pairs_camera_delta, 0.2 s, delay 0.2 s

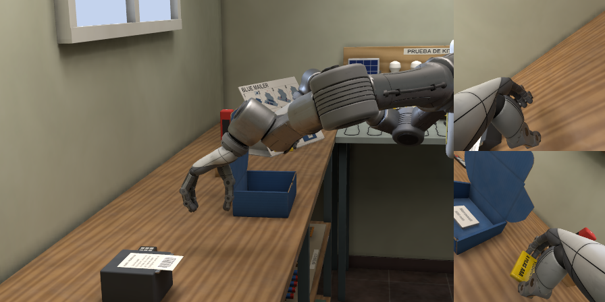R 183 -18 2155, 2 98 21, -100 4 -6, 57, tips 13 14 134, 25 87 135, 7 87 135, -12 87 131. L -38 124 1542, 4 98 21, 99 0 -17, 60, tips 12 -13 134, 25 -90 136, 6 -89 135, -11 -90 132. Base. Camera 566, -3 -98 -21

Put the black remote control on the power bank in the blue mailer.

R: position x=+0 y=+0 z=+0 grip=-15 thumb thumb_x=-2 thumb_y=+23 thumb_z=-4 index index_x=-1 index_y=-12 index_z=-2 middle middle_x=+0 middle_y=-7 middle_z=-1 ring ring_x=+0 ring_y=-4 ring_z=-1 | L: position x=-82 y=+37 z=-24 rotation rx=-0.2 ry=-0.8 rz=+0.3 grip=-1 thumb thumb_x=+0 thumb_y=+0 thumb_z=+0 index index_x=+0 index_y=+0 index_z=+0 middle middle_x=+0 middle_y=+0 middle_z=+0 ring ring_x=+0 ring_y=+0 ring_z=+0 | base forward=+0 left=+0 turn_left=+0.0
